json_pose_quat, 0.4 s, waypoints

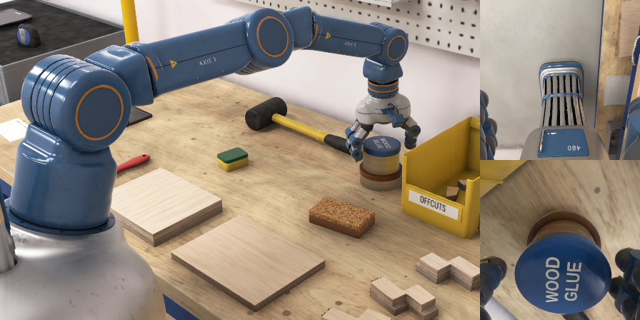R -6 -819 986, 0 -5 -100, 57 82 -4, 91, tips 0 -58 116, 15 56 117, -15 56 117. L 516 -7 1237, 0 0 -100, 0 -100 0, 115, tips 0 72 116, 15 -71 117, -15 -71 117. Camera -808 265 1656, 67 -58 -46, -68 -73 -6
{"right": {"position": [-0.006, -0.819, 0.986], "rotation": [0.008, 0.300, 0.954, -0.024], "gripper": 0.091, "thumb": [0.000, -0.058, 0.116], "index": [0.015, 0.056, 0.117], "middle": [-0.015, 0.056, 0.117]}, "left": {"position": [0.516, -0.007, 1.237], "rotation": [0.000, -1.000, 0.000, 0.000], "gripper": 0.115, "thumb": [0.000, 0.072, 0.116], "index": [0.015, -0.071, 0.117], "middle": [-0.015, -0.071, 0.117]}}

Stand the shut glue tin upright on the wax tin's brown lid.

{"right": {"position": [-0.006, -0.807, 1.050], "gripper": 0.095, "thumb": [0.000, -0.060, 0.116], "index": [0.015, 0.058, 0.117], "middle": [-0.015, 0.058, 0.117]}, "left": {"position": [0.517, -0.007, 1.237]}}
